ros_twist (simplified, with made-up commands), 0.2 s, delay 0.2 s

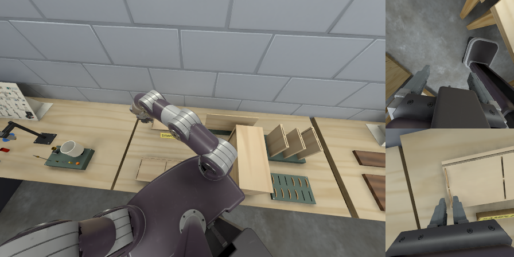R 601 -74 857, 20 -16 -97, -63 -78 0, 19. L 104 464 986, 0 0 -100, 1 -100 0, 94. Base. Head -34 60. Camera -3 -36 1646, 41 -28 -87, -57 -82 0

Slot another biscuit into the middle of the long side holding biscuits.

right_twist: {linear: {x: 0.001, y: 0.000, z: 0.026}, angular: {x: 0.00, y: 0.00, z: 0.00}}
right_gripper: {position: 0.019}
left_twist: {linear: {x: 0.000, y: -0.003, z: 0.021}, angular: {x: 0.00, y: 0.00, z: 0.00}}
left_gripper: {position: 0.094}
cmd_vel: {linear: {x: 0.000, y: 0.000}, angular: {z: 0.00}}
head: {pan: 0.00, tilt: 0.00}
